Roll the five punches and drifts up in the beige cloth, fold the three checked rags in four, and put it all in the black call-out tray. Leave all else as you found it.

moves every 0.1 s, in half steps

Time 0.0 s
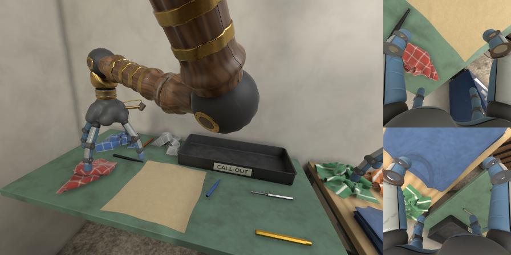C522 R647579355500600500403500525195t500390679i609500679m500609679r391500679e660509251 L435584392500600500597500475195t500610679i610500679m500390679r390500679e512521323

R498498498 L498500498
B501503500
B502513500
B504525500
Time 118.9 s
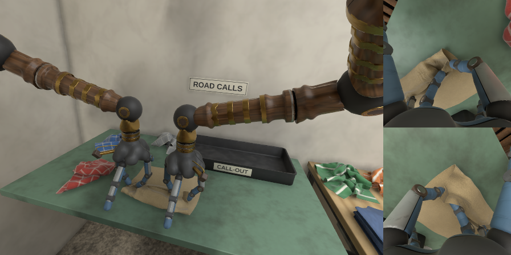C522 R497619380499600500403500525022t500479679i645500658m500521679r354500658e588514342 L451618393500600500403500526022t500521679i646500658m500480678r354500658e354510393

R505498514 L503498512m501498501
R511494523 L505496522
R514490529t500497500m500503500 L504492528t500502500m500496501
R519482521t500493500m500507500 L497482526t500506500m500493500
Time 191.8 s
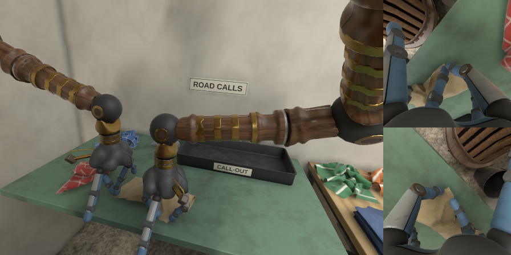C522 R484620359500600500403499525026t500477679i646500657m500522679r354500658e584527335 L441614377500600500403500525000t500510681i626500673m502497681r384500677e346503392

hold
hold
R500502498
hold
R500504498
hold
Rm500501500
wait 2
Rt500501499i500500501m500498499
Rt500504498i495500504m500493497r503500503
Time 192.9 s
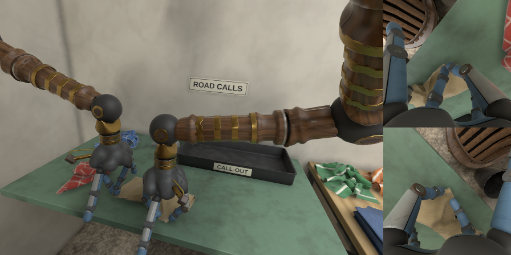C522 R484620359500600500403500525024t500478678i647500657m500522678r354500658e583528335 L441614377500600500403500525000t500510681i626500673m502497681r384500677e346503392

Rt500506498i493500506m500491496r507500506
Ri490500509r507500506
Rt500502499i492500506r508500506
R500502498t500501499i494500504m500498499r508500506
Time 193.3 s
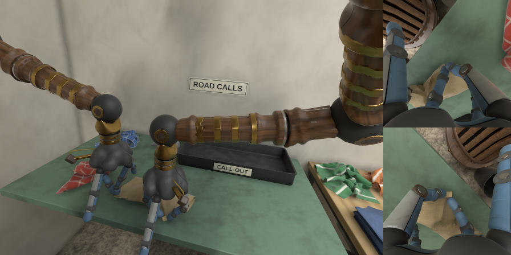C522 R484621359500600500403500525010t500484676i634500668m500514675r363500665e583528335 L441614377500600500403500525000t500510681i626500673m502497681r384500677e346503392

Rm500499500r508500506
Ri495500503r508500505
Ri494500504m500499500r508500505
R500502498t500500501i494500504r507500504
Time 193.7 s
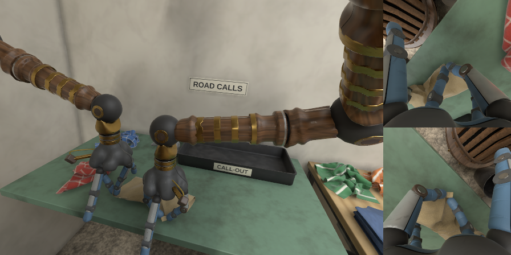C522 R484621359500600500403500525009t500485675i627500672m500513675r372500671e583528335 L441614377500600500403500525000t500510681i626500673m502497681r384500677e346503392

Rt500499501i495500503r507500504
R500502498i499500500m500501501
Rt500497502i502500498m500502502r502500501
Rm500504502r498500498
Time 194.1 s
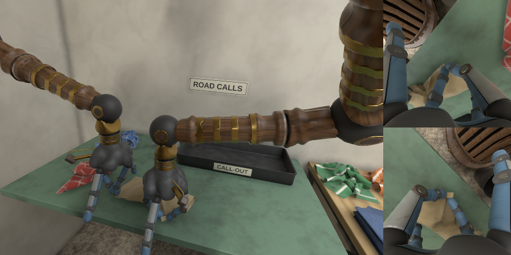C522 R484621359500600500403500525008t500485675i625500673m500513675r377500674e583528335 L441614377500600500403500525000t500510681i626500673m502497681r384500677e346503392

R500504498t500496503i504500497m500504502r494500496
Ri506500496r491500494
Rt500499501i506500496m500499500r492500495
R502504498t500501500i499500501m500497499r500500501
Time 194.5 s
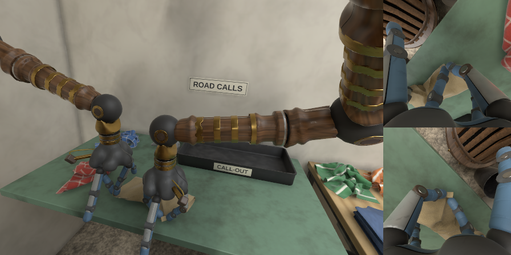C522 R484621359500600500403500525009t500485676i631500669m500514676r369500668e583528335 L441614377500600500403500525000t500510681i626500673m502497681r384500677e346503392

Ri492500505r507500504
R500502498
Ri492500504r507500504
Ri494500503m500499500r508500504
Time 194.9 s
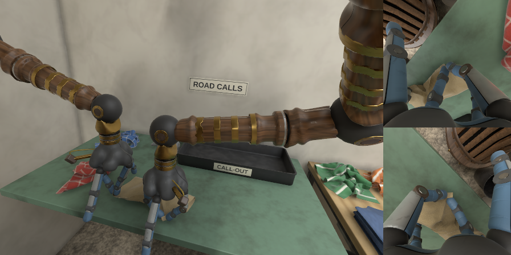C522 R484621359500600500403500525005t500487675i622500674m500511675r377500673e583528335 L441614377500600500403500525000t500510681i626500673m502497681r384500677e346503392

Ri494500503
Ri495500502r506500503
Rt500500501r504500502
Rm500499500r504500502
hold
